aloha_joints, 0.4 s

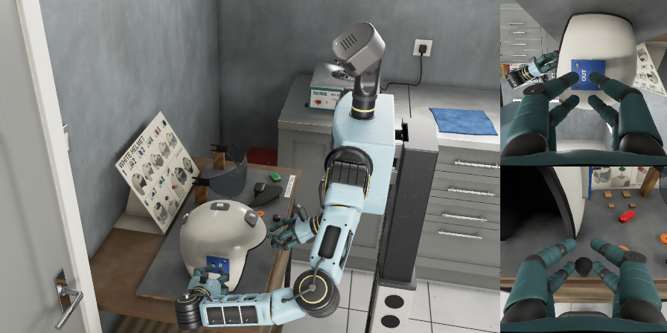R joints -5 24 -84 113 115 84 0, 276 -17 82, 89 1 -45, 1 -100 -1, 17, tips 19 -16 131, 19 16 131, -19 19 132, -19 -19 132. L joints 3 56 -14 79 -53 87 -14, 395 284 158, -1 -94 -34, 100 -1 0, 11, tips 19 14 131, 19 -14 131, -19 -14 131, -19 14 131. Torso joints 832. Base. Camera 75 1358 1189, 17 -84 -52, -98 -21 1
[0.057, 0.974, -0.240, 1.383, -0.918, 1.521, -0.242, 0.10, 0.019, 0.014, 0.131, 0.019, -0.014, 0.131, -0.019, -0.014, 0.131, -0.019, 0.014, 0.131, -0.079, 0.422, -1.469, 1.966, 2.000, 1.461, -0.002, 0.15, 0.019, -0.016, 0.131, 0.019, 0.016, 0.131, -0.019, 0.019, 0.132, -0.019, -0.019, 0.132, 0.832, 0.000, 0.000, 0.000]

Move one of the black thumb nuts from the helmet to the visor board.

[0.057, 0.975, -0.239, 1.381, -0.917, 1.523, -0.244, 0.10, 0.019, 0.014, 0.130, 0.019, -0.014, 0.131, -0.019, -0.014, 0.132, -0.019, 0.015, 0.131, -0.061, 0.768, -1.395, 2.175, 2.117, 1.390, 0.089, 0.15, 0.019, -0.017, 0.131, 0.019, 0.016, 0.131, -0.019, 0.001, 0.125, -0.019, -0.002, 0.126, 0.831, 0.000, 0.000, 0.000]
